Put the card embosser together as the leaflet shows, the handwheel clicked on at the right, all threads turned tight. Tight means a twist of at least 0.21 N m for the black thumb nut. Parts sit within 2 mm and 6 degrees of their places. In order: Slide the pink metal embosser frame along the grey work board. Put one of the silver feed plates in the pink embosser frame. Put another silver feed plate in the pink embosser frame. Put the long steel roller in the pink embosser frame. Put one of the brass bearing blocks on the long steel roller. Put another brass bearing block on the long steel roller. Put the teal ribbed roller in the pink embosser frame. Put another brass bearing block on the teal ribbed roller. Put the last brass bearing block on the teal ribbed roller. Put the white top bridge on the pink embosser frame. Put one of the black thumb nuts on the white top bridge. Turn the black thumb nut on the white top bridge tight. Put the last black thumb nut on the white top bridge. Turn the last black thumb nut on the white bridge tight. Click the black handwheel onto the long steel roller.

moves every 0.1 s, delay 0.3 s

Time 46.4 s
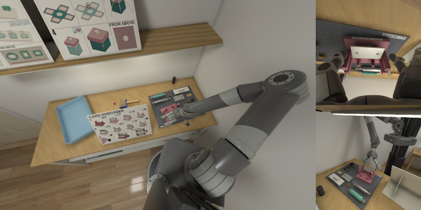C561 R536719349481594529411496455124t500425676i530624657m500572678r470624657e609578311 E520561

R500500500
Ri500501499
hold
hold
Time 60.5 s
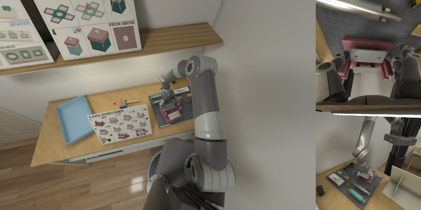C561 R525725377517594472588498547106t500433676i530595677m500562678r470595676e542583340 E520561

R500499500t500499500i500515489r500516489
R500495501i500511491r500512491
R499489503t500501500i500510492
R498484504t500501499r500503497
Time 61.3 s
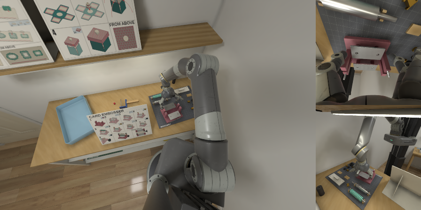C561 R524720378517595472588497547123t500426676i530624658m500572678r470623658e542581339 E520561

R500498500
hold
hold
R497502503t500504500m500497500
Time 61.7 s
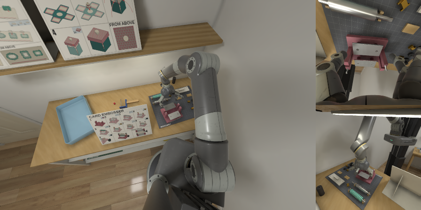C561 R523715379518594472588497547123t500426676i530624657m500572678r470625657e542578338 E520561

R493504506t500512500m500489500
R490506509m500489500
R487508511t500509500m500489500
R486508512501499500500t500505500m500489500
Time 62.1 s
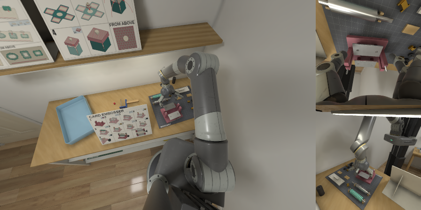C561 R522715380518594472588497547120t500427676i530624657m500571678r470625657e541578339 E520561

R486508511501498501500t500504500m500488500
R488506510502494501500t500506500m500488500
R492505507503490501500t500508500m500488500
R494502504504487501500t500509500m500488500
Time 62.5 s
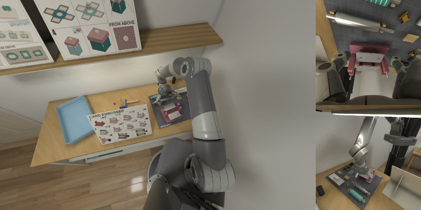C561 R517719385518594472588497548096t500437676i530624657m500557678r470625657e537584340 E520561

R495500502504484501500t500509500m500488500e499492497
R497499502504482502500t500508500m500488500
R498500502504482502500t500511500m500489500
R497500501505483502500t500512500m500494500
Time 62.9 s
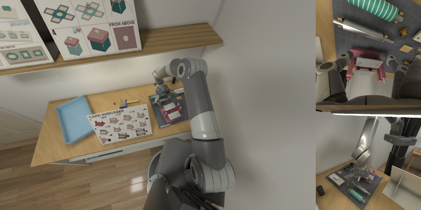C561 R513721388521596479579496561074t500445676i530624657m500542678r470625657e534586341 E520561

R496499501505483503500t500512500m500496500
R498499501504482503500t500512500
R499500501503482503500t500501500m500496499
R498500502503483503500t500503499i500497502m500492498r500497503
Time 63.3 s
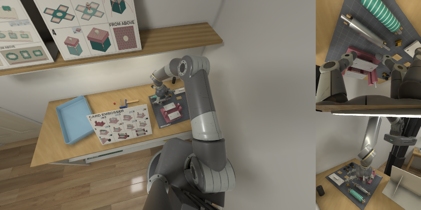C561 R512721389522597492559494580051t500457676i530624657m500531678r470625657e534582339 E520561

R497500502503483503500t500505500i500501500m500500499r500500499
R497499502503482504500t500505499i500500501m500497499r500499501
R498499501503482504500t500502500i500502498m500504501r500501499
R499500501502483504500t500501500i500500501m500499501
